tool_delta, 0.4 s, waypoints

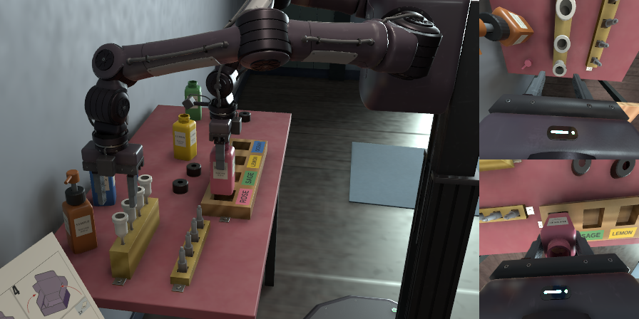R -36 620 1236, 0 100 0, 15 0 99, 57. L -245 578 963, 0 100 1, 99 0 -15, 55. Base. Camera 762, 0 45 89, 100 -1 0

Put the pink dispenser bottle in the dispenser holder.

R500500502500500501492 L500500500 B500500500
